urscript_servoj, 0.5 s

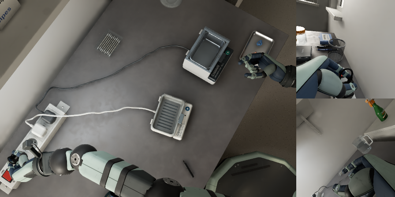R joints 73 26 94 110 -3 26 -6, 489 156 192, -6 100 7, 98 7 -16, 18, tips 13 18 104, 13 61 105, 5 36 62, -8 34 55. L joints 130 59 -15 48 30 0 74, 398 862 118, 67 53 -53, 70 -69 19, 6, tips 13 -24 105, 13 -47 106, 6 -38 53, -8 -36 47. Torso joints 564. Camera 258 506 1037, 24 -7 -97, -23 -97 1
servoj([1.2800, 0.4508, 1.6403, 1.9170, -0.0544, 0.4569, -0.1071]) # right
rq_move(199) # right
set_thumb([0.013, 0.018, 0.104]) # right
set_index([0.013, 0.061, 0.105]) # right
set_middle([0.005, 0.036, 0.062]) # right
set_ring([-0.008, 0.034, 0.055]) # right
servoj([2.2747, 1.0235, -0.2651, 0.8345, 0.5317, 0.0023, 1.2952]) # left
rq_move(237) # left
set_thumb([0.013, -0.024, 0.105]) # left
set_index([0.013, -0.047, 0.106]) # left
set_middle([0.006, -0.038, 0.053]) # left
set_ring([-0.008, -0.036, 0.047]) # left
set_torso([0.564])

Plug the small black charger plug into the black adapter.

set_ring([-0.008, 0.034, 0.056]) # right
servoj([2.2210, 1.0258, -0.2393, 0.7935, 0.5194, -0.0171, 1.3033]) # left
rq_move(255) # left
set_thumb([0.014, -0.037, 0.101]) # left
set_index([0.016, -0.035, 0.101]) # left
set_middle([0.006, -0.038, 0.052]) # left
